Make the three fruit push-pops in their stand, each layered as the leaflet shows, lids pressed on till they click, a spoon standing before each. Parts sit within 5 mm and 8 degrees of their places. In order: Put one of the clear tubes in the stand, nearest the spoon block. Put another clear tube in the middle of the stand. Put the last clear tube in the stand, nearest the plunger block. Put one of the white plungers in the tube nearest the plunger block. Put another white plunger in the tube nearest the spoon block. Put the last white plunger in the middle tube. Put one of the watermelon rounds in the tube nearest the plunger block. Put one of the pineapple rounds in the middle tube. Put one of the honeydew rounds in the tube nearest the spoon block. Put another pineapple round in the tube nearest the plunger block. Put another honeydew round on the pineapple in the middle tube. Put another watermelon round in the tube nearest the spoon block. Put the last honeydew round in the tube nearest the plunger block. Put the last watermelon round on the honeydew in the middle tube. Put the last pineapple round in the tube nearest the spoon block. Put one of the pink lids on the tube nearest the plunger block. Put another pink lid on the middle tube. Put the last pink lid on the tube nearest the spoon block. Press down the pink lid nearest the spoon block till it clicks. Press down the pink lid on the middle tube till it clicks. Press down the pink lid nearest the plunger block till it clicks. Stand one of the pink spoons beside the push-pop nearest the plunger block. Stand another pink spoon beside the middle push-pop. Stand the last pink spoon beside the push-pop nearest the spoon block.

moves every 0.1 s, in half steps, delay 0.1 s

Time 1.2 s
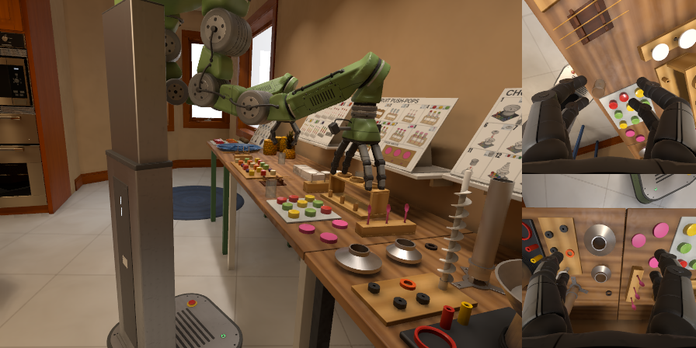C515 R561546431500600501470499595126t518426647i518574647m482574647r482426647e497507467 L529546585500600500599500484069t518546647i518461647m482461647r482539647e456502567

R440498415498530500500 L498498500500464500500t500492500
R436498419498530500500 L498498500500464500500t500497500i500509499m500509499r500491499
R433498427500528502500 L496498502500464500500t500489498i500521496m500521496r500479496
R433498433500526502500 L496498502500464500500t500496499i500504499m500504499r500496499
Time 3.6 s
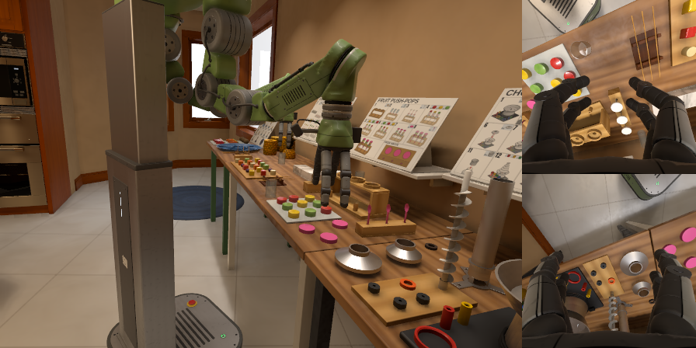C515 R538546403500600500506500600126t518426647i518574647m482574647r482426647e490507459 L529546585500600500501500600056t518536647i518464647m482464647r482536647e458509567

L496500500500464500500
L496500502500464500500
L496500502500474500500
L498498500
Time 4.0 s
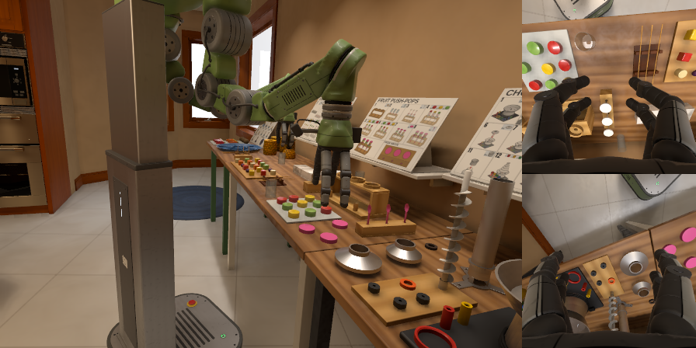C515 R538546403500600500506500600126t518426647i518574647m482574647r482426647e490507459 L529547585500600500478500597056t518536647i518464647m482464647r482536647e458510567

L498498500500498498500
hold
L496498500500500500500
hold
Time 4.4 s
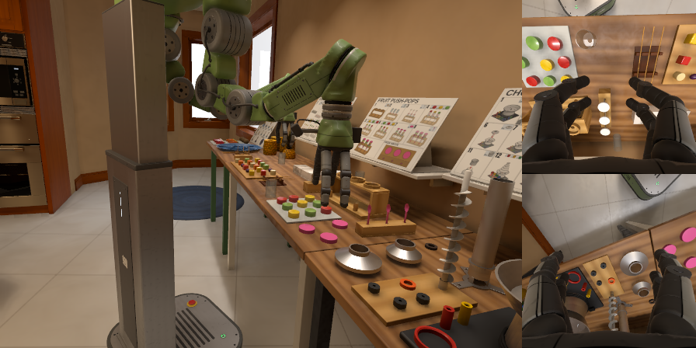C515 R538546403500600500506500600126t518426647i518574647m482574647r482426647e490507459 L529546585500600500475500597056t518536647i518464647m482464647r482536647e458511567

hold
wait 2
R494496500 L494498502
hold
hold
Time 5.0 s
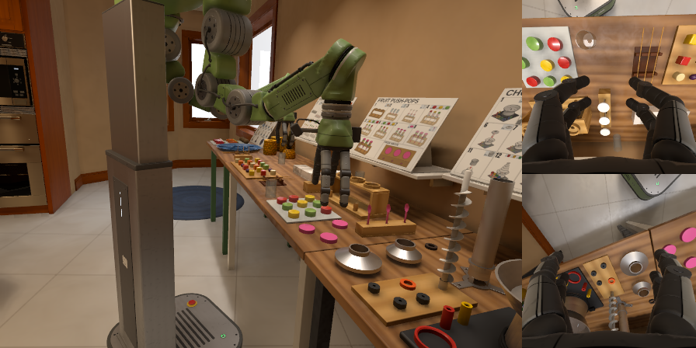C515 R538546403500600500506500600126t518426647i518574647m482574647r482426647e490507459 L529546585500600500475500597056t518536647i518464647m482464647r482536647e458510567

hold
L489482487
L480468472
L468486451
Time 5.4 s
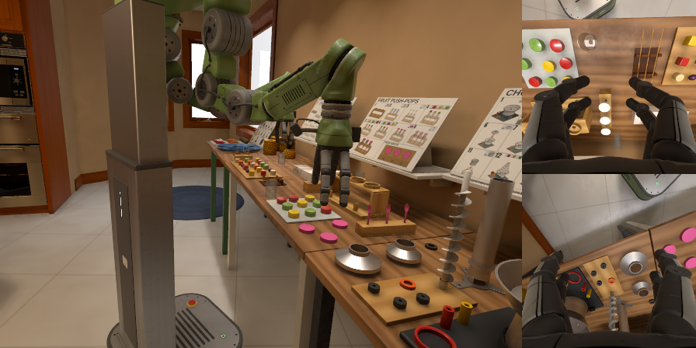C515 R538546403500600500506500600126t518426647i518574647m482574647r482426647e490507459 L527544583500600500475500597056t518536647i518464647m482464647r482536647e457510567

L457516435
L459546437
L466572447
L473588460
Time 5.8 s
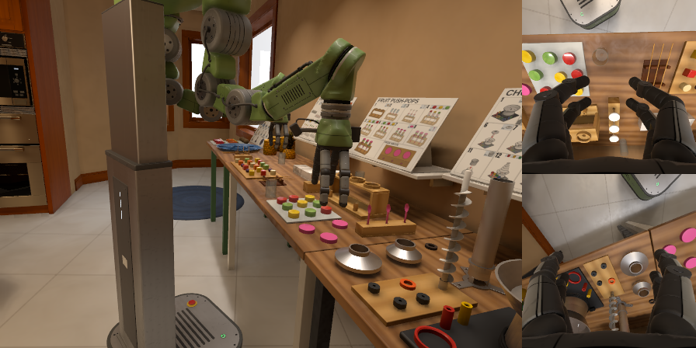C515 R537546403500600500506500600126t518426647i518574647m482574647r482426647e490507459 L520550571501600501475500597056t518536647i518464647m482464647r482536647e449513561

L480592470
L485590481
L491578487
L492558493
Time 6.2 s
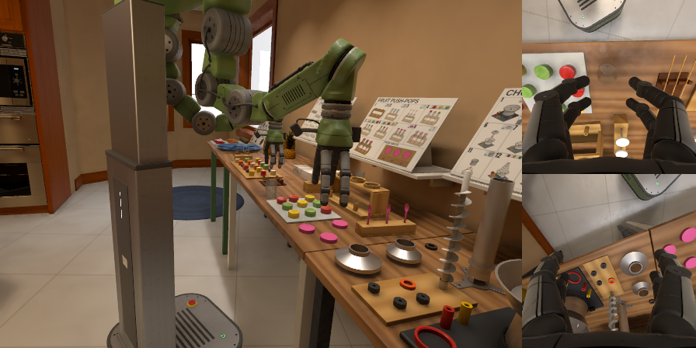C515 R538546403500600500506500600126t518426647i518574647m482574647r482426647e490507459 L516570565500600500475500597056t518536647i518464647m482464647r482536647e443527558

L494538498
L496522500
L498510500
L498504500
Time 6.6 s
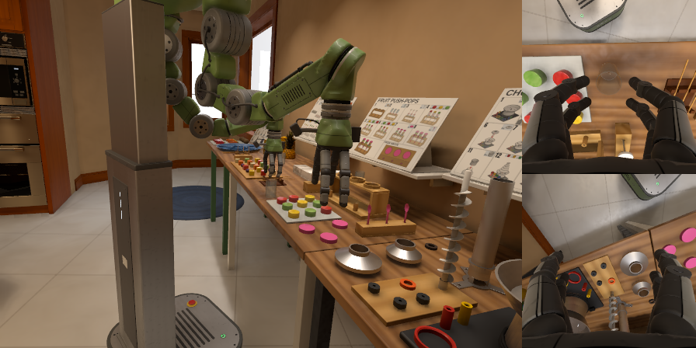C515 R537546403500600500506500600126t518426647i518574647m482574647r482426647e490507459 L516577564500600500475500597056t518536647i518464647m482464647r482536647e440530557

hold
hold
L498516502
L498534502
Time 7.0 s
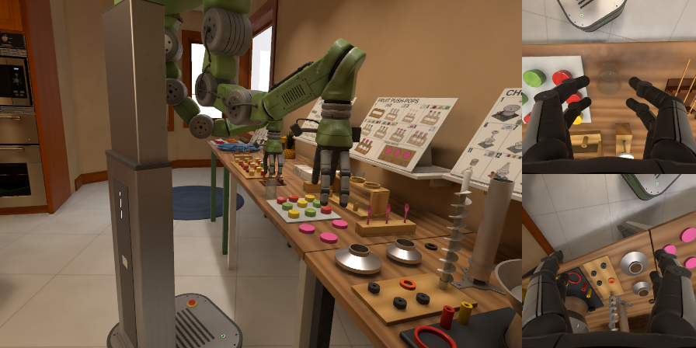C515 R538546403500600500506500600126t518426647i518574647m482574647r482426647e490507459 L516578564500600500475500597056t518536647i518464647m482464647r482536647e440530557

L498540500
L498538500t500498500i500502500m500502500r500498500
L498528500t500496499i500506499m500506499r500494499
L498516500t500498500i500502500m500502500r500498500
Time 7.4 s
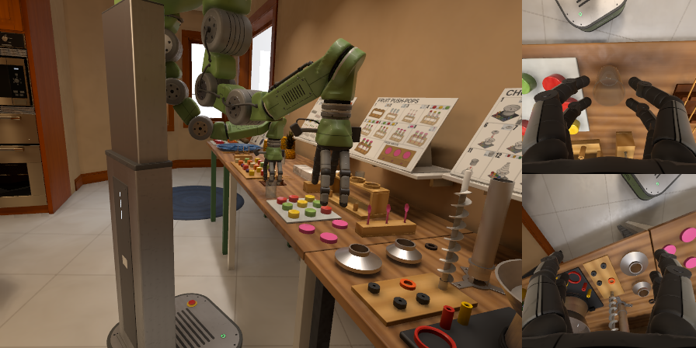C515 R538546403500600500506500600126t518426647i518574647m482574647r482426647e490507459 L516587564500600500475500597054t518535647i518465647m482465647r482535647e439532557

hold
hold
hold
Lt500497500i500503500m500503500r500497500
Lt500491500i500509500m500509500r500491500
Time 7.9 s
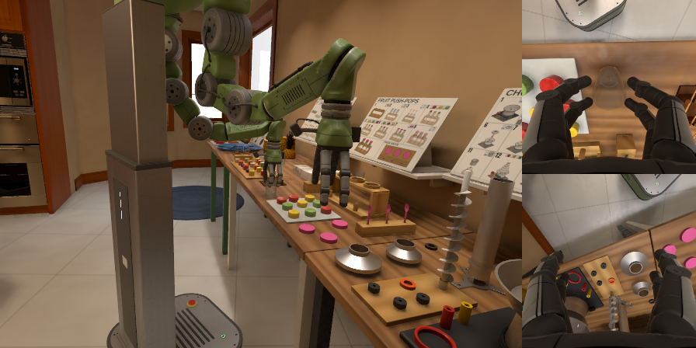C515 R538546403500600500506500600126t518426647i518574647m482574647r482426647e490507459 L516588564500600500475500597051t518533647i518467647m482467647r482533647e439532557

Lt500488500i500512500m500512500r500488500
Lt500488500i500512500m500512500r500488500
Lt500497499i500505499m500505499r500495499
Lt500494497i500511496m500511496r500491496
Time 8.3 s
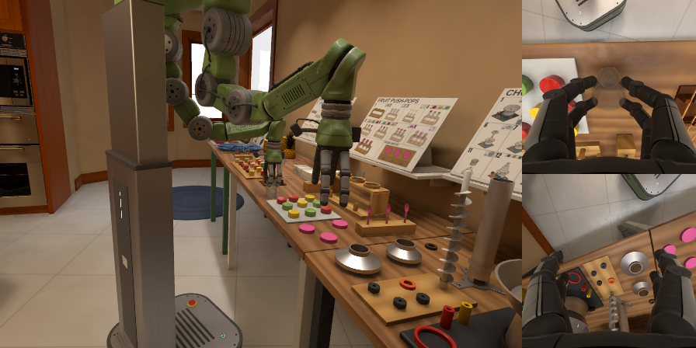C515 R538546403500600500506500600126t518426647i518574647m482574647r482426647e490507459 L516588564500600500475500597033t518524647i518475647m482475647r482524647e439532557

Lt500489495i500517493m500517493r500485494
Li500515495m500515495
Lt500493498i500509497m500509497r500490497
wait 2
L496482502
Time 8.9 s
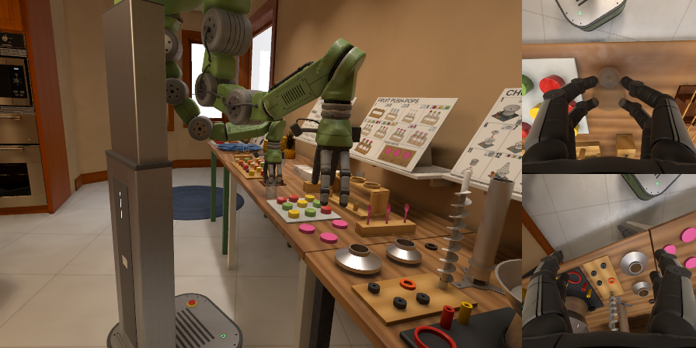C515 R538546403500600500506500600126t518426647i518574647m482574647r482426647e490507459 L516588564500600500475500597031t519524646i518477646m482477646r482523646e439532557

L494462502
L482444499
L468438496t499492498i500511497m500511497r500489497
L462440495t499491497i500513496m500513496r500487496
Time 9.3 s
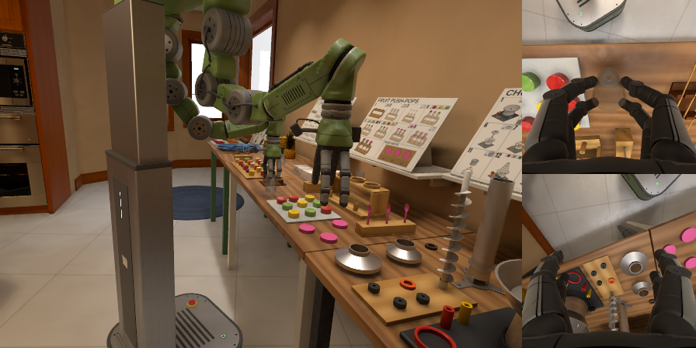C515 R538546403500600500506500600126t518426647i518574647m482574647r482426647e490507459 L514581564501600500475500597031t519524646i518476646m482477646r482523646e438531557

L460450497t500489496i500515495m500515495r500485495
L468464498
L478478498t500490497
L488490499r500486496
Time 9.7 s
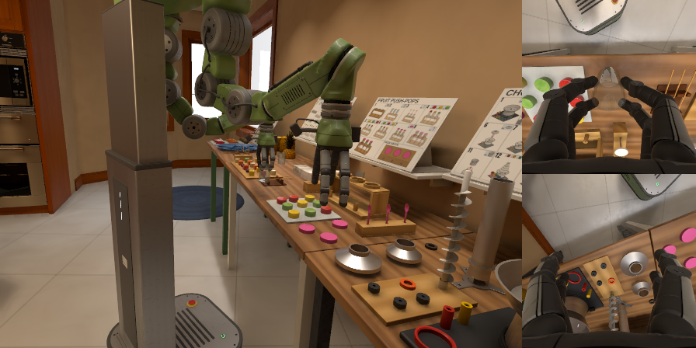C515 R537546403500600500506500600126t518426647i518574647m482574647r482426647e490507459 L507570563501600500475500597030t519523646i518477646m482477646r482523646e433531556

hold
Lt499492498i500512497m500512497r500489497
Lt499494498i500509497m500509497r500491497
hold
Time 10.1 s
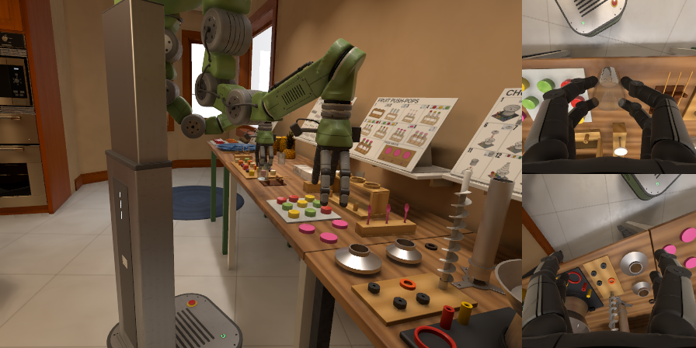C515 R538546403500600500506500600126t518426647i518574647m482574647r482426647e490507459 L506569563500600500475500597031t519523646i518477646m482477646r482523646e432530556

B504502493
Lr500491498 B512506482
B522510469
B530512457
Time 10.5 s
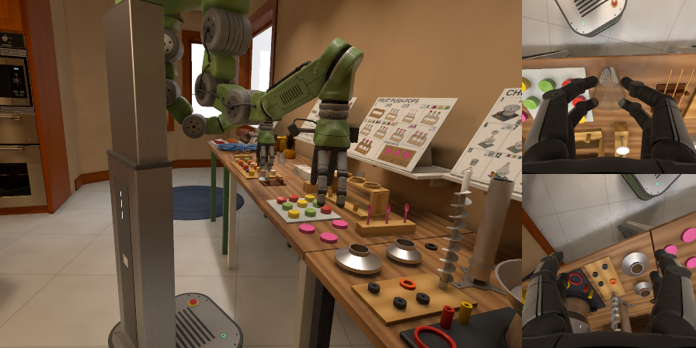C515 R535546401500600501509499600126t518426647i518574647m482574647r482426647e490507460 L508569563500600501477500597031t518524646i518477646m482476646r482523646e435530558

B537515447
B543518438
B548519431
B551520427
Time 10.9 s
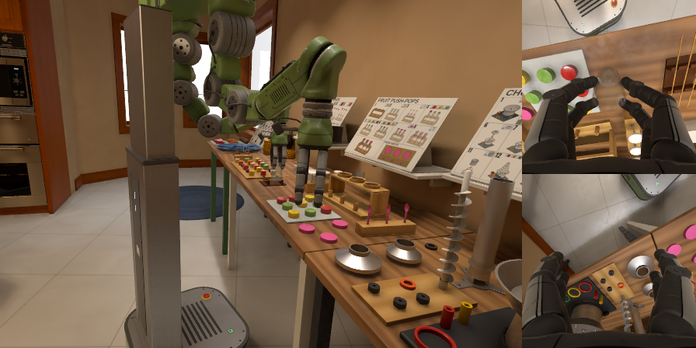C515 R526546401500600500524500597126t518426647i518574647m482574647r482426647e490507465 L524569565500600500493500600031t518524646i518477646m482477646r482524646e451530571

B552520425
B552520425
B550519427
B546518433
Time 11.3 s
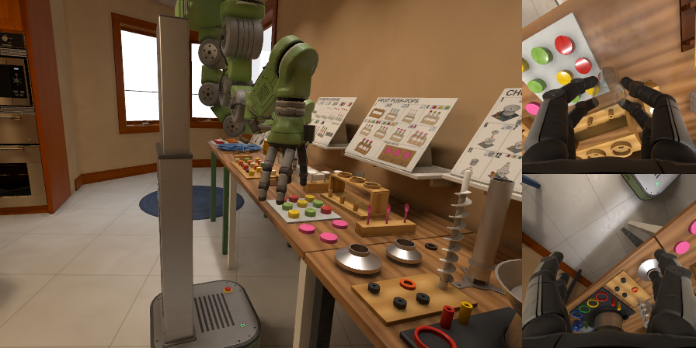C515 R513546402500600500545500589126t518426647i518574647m482574647r482426647e491507472 L547569562500600500515500599031t518524646i518477646m482477646r482524646e477530584

B542517440
B535515449
B528512459
B520508471
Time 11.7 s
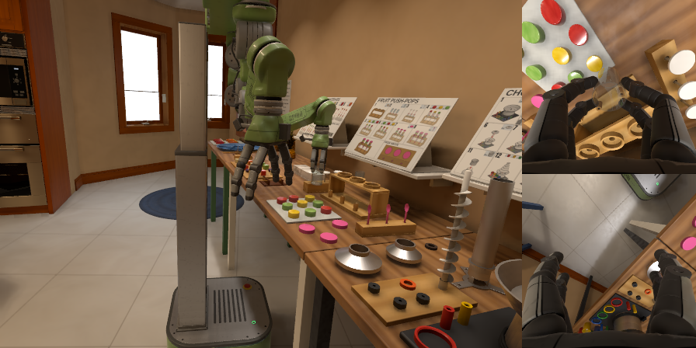C515 R502546405500600500561500579126t518426647i518574647m482574647r482426647e494507478 L566569556500600500533500594031t518524646i518477646m482477646r482524646e501530591

B511505484
hold
hold
hold
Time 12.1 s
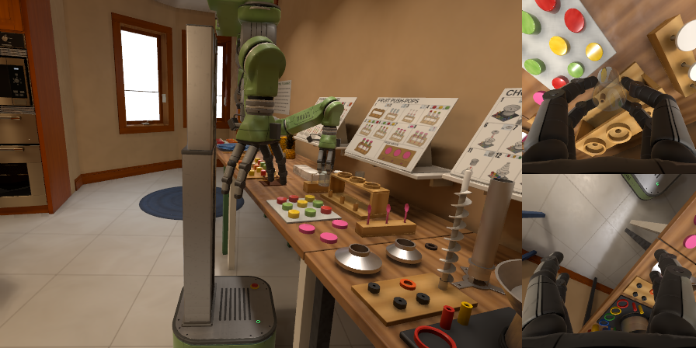C515 R499546406500600500565500576126t518426647i518574647m482574647r482426647e495507479 L571569553500600500539500592031t518524646i518477646m482477646r482524646e508530592

hold
hold
R502498503 L511476498499494498500
L520450490498488497500
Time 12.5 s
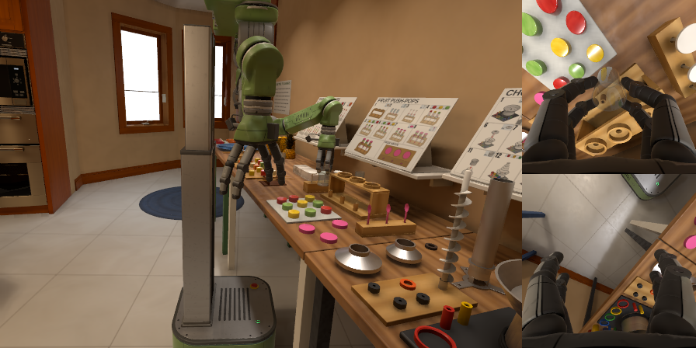C515 R498546406500600500565500576126t518426647i518574647m482574647r482426647e495507479 L570569553500600500539500592031t518524646i518477646m482477646r482524646e508530592

L536432474496484493500
L554428462493478493500
L568434454492472491500
L577446450492470491500
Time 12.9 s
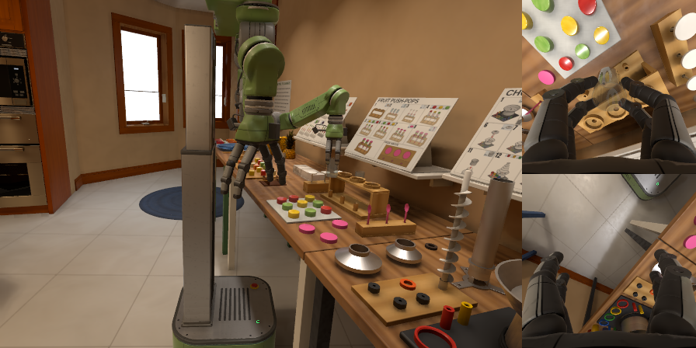C515 R498546406500600500565500576126t518426647i518574647m482574647r482426647e495507479 L580554546505600497524502597031t518524646i518477646m482477646r482524646e519522585

L584462446490470492500t500491497i500510497m500511497r500488496
L587476446489470490500t500490497i500512497m500512497r500487496
L582500449489474490500t500489497i500514496m500514496r500485495
L571520452490478492500
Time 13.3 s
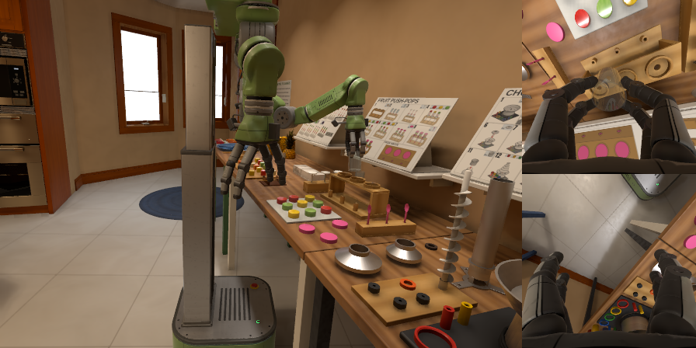C515 R499546406500600500565500576126t518426647i518574647m482574647r482426647e495507479 L597548535511599493505506600031t519523646i518477646m482477646r482523646e531518577

L548528467493484493500
L524528482494490494500m500515496
L508524495
L501516502497498495500
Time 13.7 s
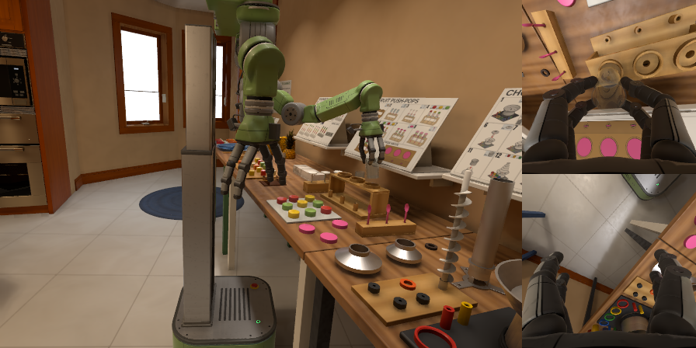C515 R499546406500600500565500576126t518426647i518574647m482574647r482426647e495507479 L609553527515598491492511599030t519523646i518476646m482477646r482523646e537514573

L497508502498498497500t500492498i500512497m500512497r500489497
Lt500494498i500509497m500509497r500491497
L498500501
hold
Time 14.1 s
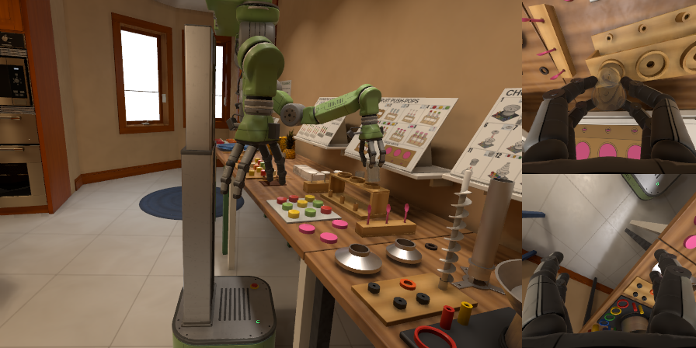C515 R499546406500600500565500576126t518426647i518574647m482574647r482426647e495507479 L609555527517598490491512599031t519523646i518476646m482476646r482523646e536515574

Li500510498
hold
hold
L499506506
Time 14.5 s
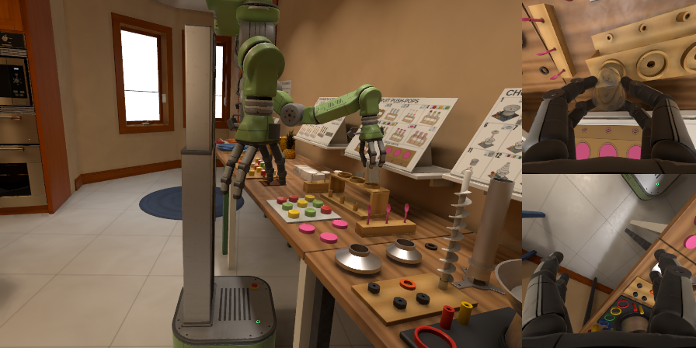C515 R499546406500600500565500576126t518426647i518574647m482574647r482426647e495507479 L609555527517598490491512599031t519523646i518476646m482476646r482523646e536515574

L501512509
L500512507
L498508504
L496504505
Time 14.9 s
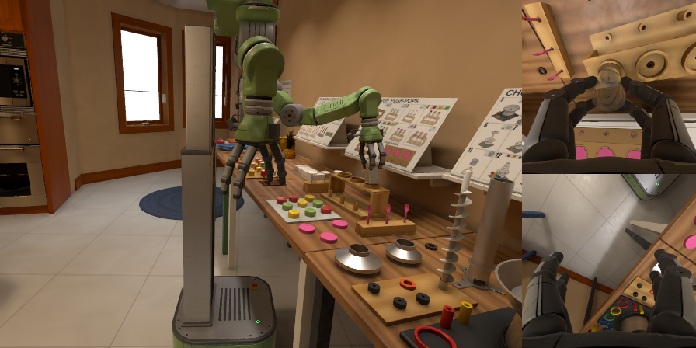C515 R499546406500600500565500576126t518426647i518574647m482574647r482426647e495507479 L610558528517598490491512599031t519523646i518476646m482476646r482523646e536516574

L493500504
L493498504
hold
L503500501505500508500
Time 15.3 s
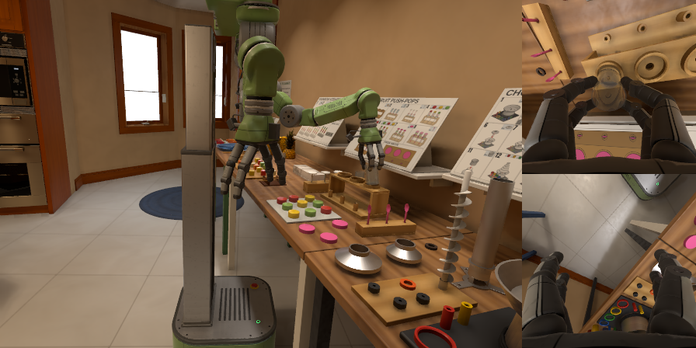C515 R499546406500600500565500576126t518426647i518574647m482574647r482426647e495507479 L609558529517598490491512599031t519523646i518476646m482476646r482523646e535517575

L511502495512500518500
L515504490514500522500t499493498i501511497m501510498r501490498
L513504491513500520500
L508502497508500512500t499492498i501513496m501512497r501489497
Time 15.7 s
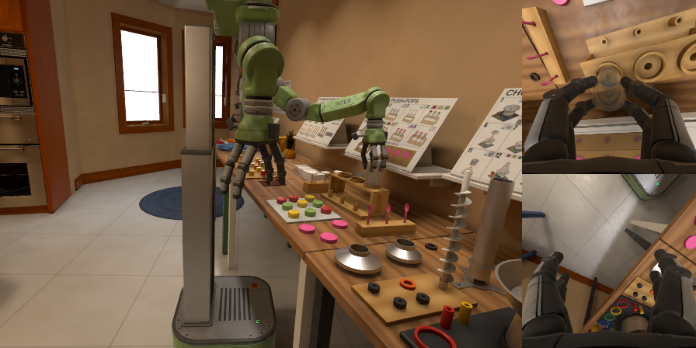C515 R498546406500600500565500576126t518426647i518574647m482574647r482426647e495507479 L611559527506600497490504599031t519523646i518476646m482476646r482523646e542507570

L501504502t499490497i501514496m501514496r501487496
L498504504500500500500i501515496m501515496r501486496
Li501515496m501514496r501486496
L499504503t500490497i501514496m501514496r501486496
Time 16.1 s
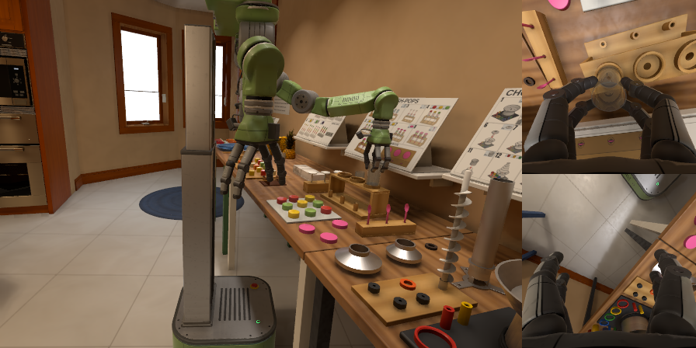C515 R498546406500600500565500576126t518426647i518574647m482574647r482426647e495507479 L612559527500600500490500600031t518523646i518477646m482477646r482523646e546501568

Li501514496m501514496r501486496
hold
L498496504
L498486504499500498500
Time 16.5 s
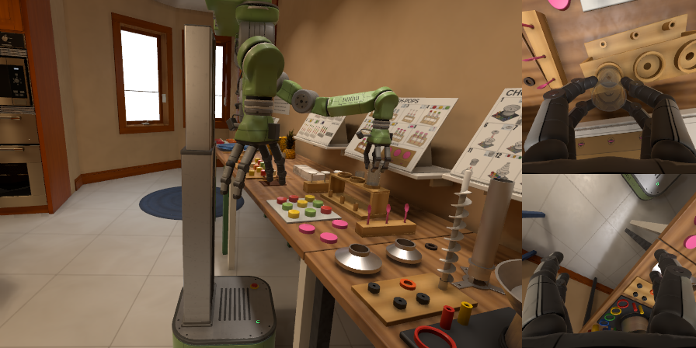C515 R498546406500600500565500576126t518426647i518574647m482574647r482426647e495507479 L612559527500600500490500600031t519523646i518477646m482477646r482523646e547501568

L496480505493500490500
L488482508488500482500t499493498i501509497m501509497r501491497
L483488511486500478500i501510497m501510497r501490497
L483492511487500480500t499492497i501512496m501512496r501489496
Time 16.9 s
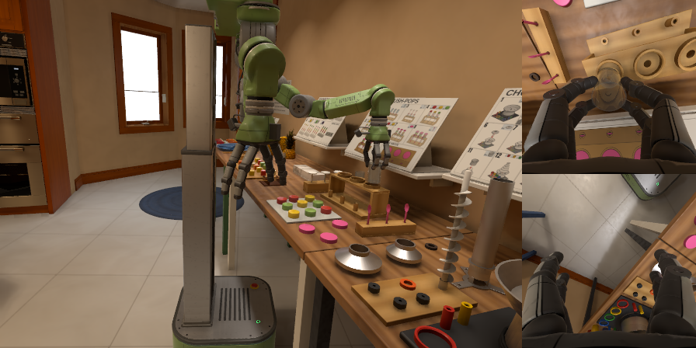C515 R499546406500600500565500576126t518426647i518574647m482574647r482426647e495507479 L612556527507600496490505599031t519523646i518477646m482477646r482523646e542507570

L488496508491500487500t500490497i501514496m501514496r501487496
Li501515496m501515496r501486496
Lt500493498i501509497m501509497r501491498
Li501509497m501509497r501491498
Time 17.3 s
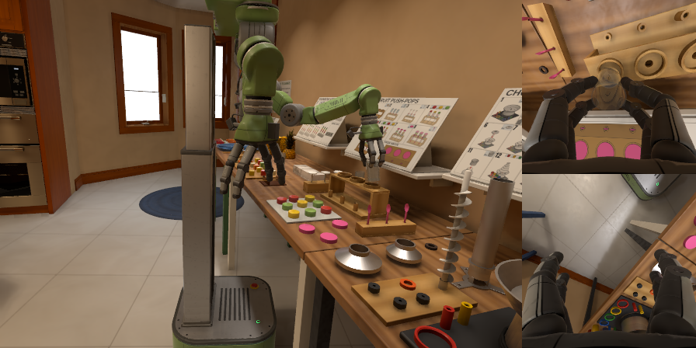C515 R498546406500600500565500576126t518426647i518574647m482574647r482426647e495507479 L610555528517598489491512599031t519523646i518477646m482477646r482523646e536515574

Li501509497m501509497r501491497
Li501510497m501510497r501491497
hold
hold
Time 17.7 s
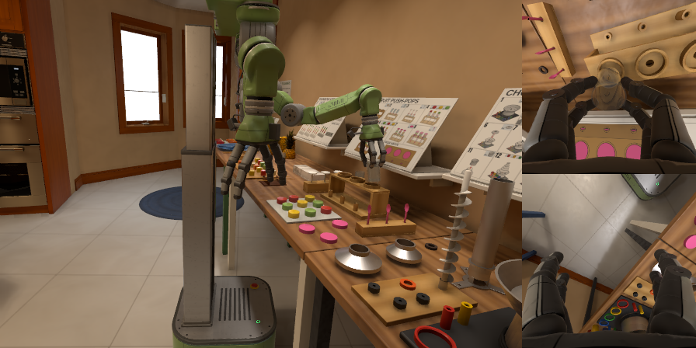C515 R499546406500600500565500576126t518426647i518574647m482574647r482426647e495507479 L610555528517598489491512599031t519523646i518476646m482476646r482523646e536515574

L496506500
L493512497i501510497m501510497r501491497
L494514499i501510497m501510497r501491497
L496508500i501510498m501510498r501491498
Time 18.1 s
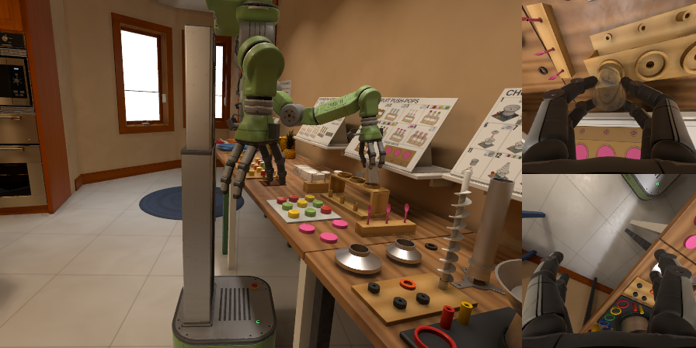C515 R499546406500600500565500576126t518426647i518574647m482574647r482426647e495507479 L609557528517598489491512599031t519523646i518476646m482476646r482523646e536516574

L493504504i501510497m501510497r501491498
L492500505i501510497m501510497r501491498
L494498506i501510497m501510497r501491497
L496498505501500502500i501510497m501509497r501491497
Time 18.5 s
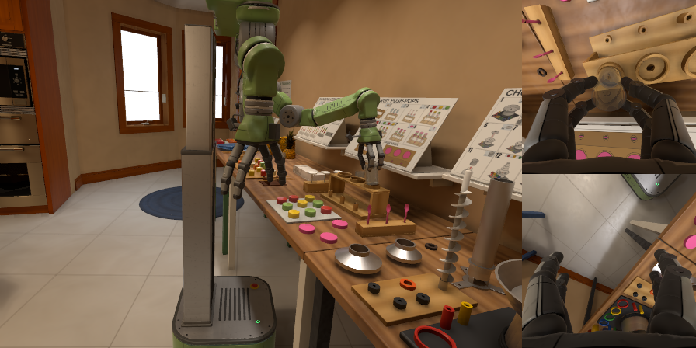C515 R499546406500600500565500576126t518426647i518574647m482574647r482426647e495507479 L608558528517598489491512599031t519523646i518476646m482476646r482523646e535517575

L502500499505500508500i501510497m501509497r501491497
L510502493511500517500i501510497m501510497r501491498
L513504491514500522500i501511497m501510497r501490498
L515502493513500520500t499492498i501511497m501511497r501489497
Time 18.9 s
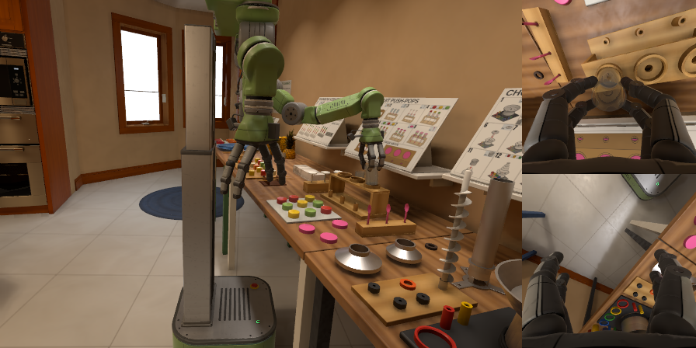C515 R498546406500600500565500576126t518426647i518574647m482574647r482426647e495507479 L609559528510599494490507599031t519523646i518476646m482476646r482523646e539512572

L509500496508500512500t499491497i501513496m501513496r501488496
Lt499490497i501515496m501515496r501486496
L498498504500500500500i501515496m501515496r501486496
Lt500493498i501509497m501509498r501492498
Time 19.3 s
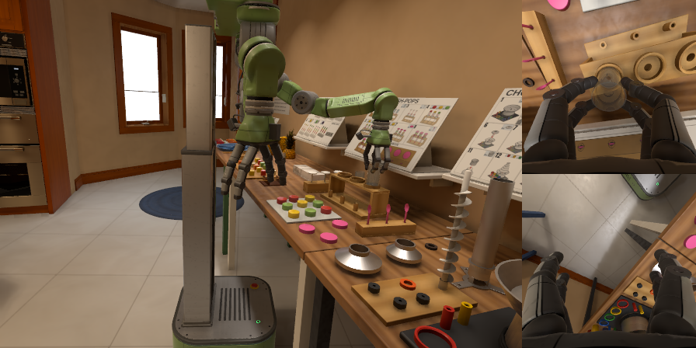C515 R499546406500600500565500576126t518426647i518574647m482574647r482426647e495507479 L612560527500600500490500600031t518523646i518477646m482477646r482523646e546501568

Li501509497m501509498r501491498
Li501509497m501509497r501491497
Li501510497m501510497r501491497
L497504502i501510497m501510497r501491497
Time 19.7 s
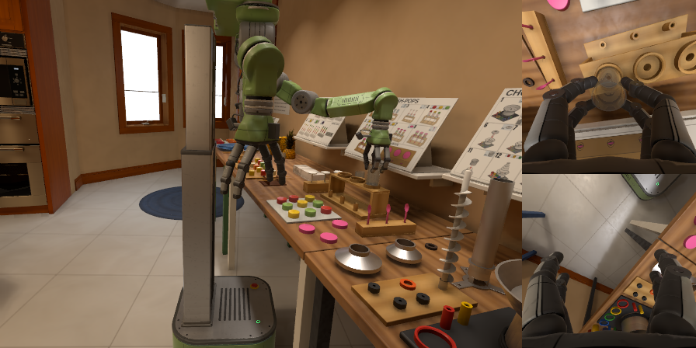C515 R499546406500600500565500576126t518426647i518574647m482574647r482426647e495507479 L612560527500600500490500600031t519523646i518476646m482476646r482523646e546501568

L497508502i501510497m501510497r501491498
L497506502i501510497m501510497r501491498
L497502502t500495498i501507498m501507498r501493498
Lt500498499i500502499m500502499r500498499
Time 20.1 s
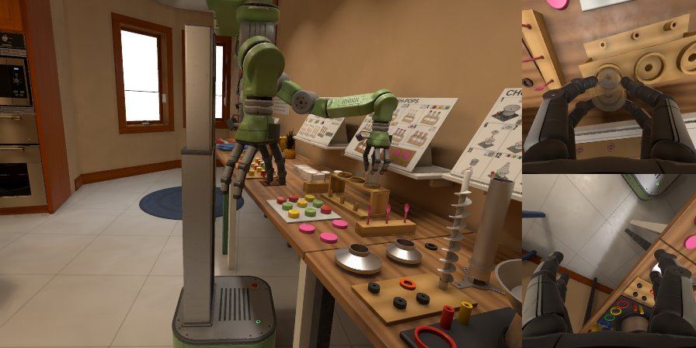C515 R499546406500600500565500576126t518426647i518574647m482574647r482426647e495507479 L612561527500600500490500600031t519523646i518476646m482477646r482523646e546502568

Lt500501500i500499500m500499500r500501500
Lt500501500i500499500m500499500r500501500
Lt500502500i500498500m500498500r500502500
Lt500502500i500498500m500498500r500502500
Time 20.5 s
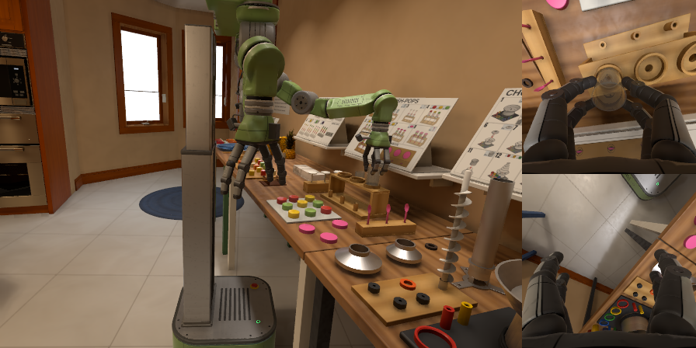C515 R499546406500600500565500576126t518426647i518574647m482574647r482426647e495507479 L611561527500600500490500600035t519525646i518475646m482475646r482525646e546502568

Lt500506500i500494500m500494500r500506500
Lt500506500i500494500m500494500r500507500
Lm500495500
Lt500502500
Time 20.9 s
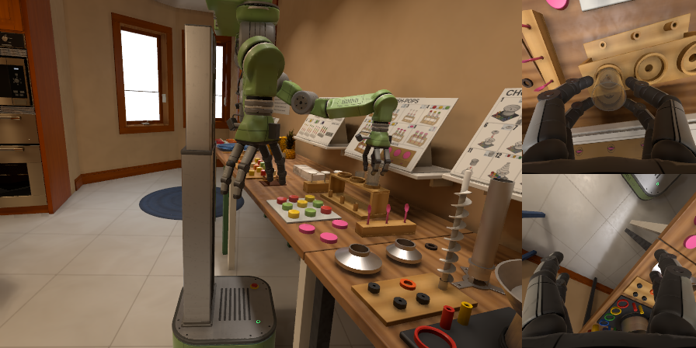C515 R499546406500600500565500576126t518426647i518574647m482574647r482426647e495507479 L611561527500600500490500600046t519531646i518469646m482469646r482531646e546502568

hold
hold
L498474504t500504500i500496500m500496500r500503500
L495450508
L482452528499502498500
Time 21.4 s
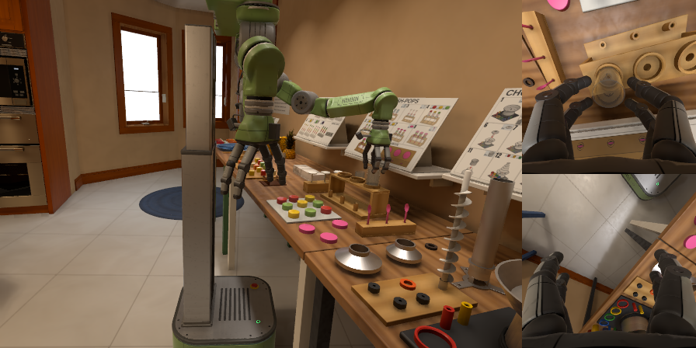C515 R499546406500600500565500576126t518426647i518574647m482574647r482426647e495507479 L612558527501600500490500600052t519534646i518466646m482466646r482534646e546502568

L465470553500502496500
L452486576500502496500
L447496591500504496500
L447504599500504496500
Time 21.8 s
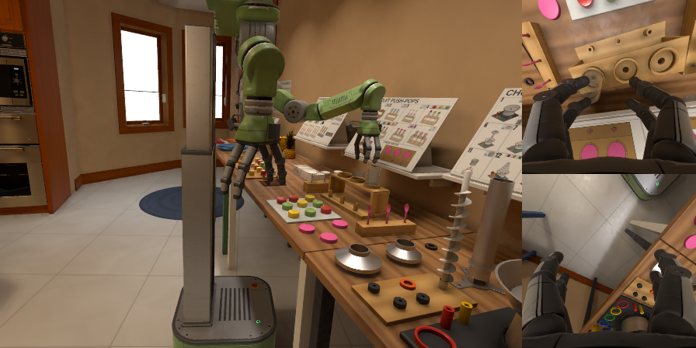C515 R499546406500600500565500576126t518426647i518574647m482574647r482426647e495507479 L604552539504600499492502600056t519536646i518464646m482464646r482535646e539511575

L450508599500504496500
L453512600501504494500
L456514602501502494500
L459516603501502494500
